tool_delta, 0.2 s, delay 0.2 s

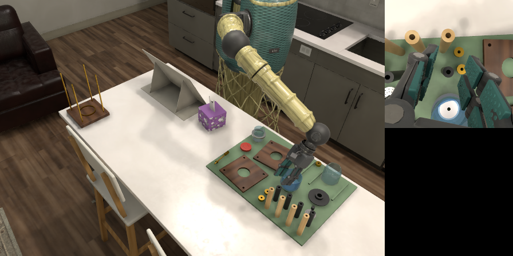R 384 1071 875, -42 89 -18, -37 1 93, 40. Base. Camera 1250, 0 67 74, 100 -1 0

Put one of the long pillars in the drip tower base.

R507447507517516469500 B500500500
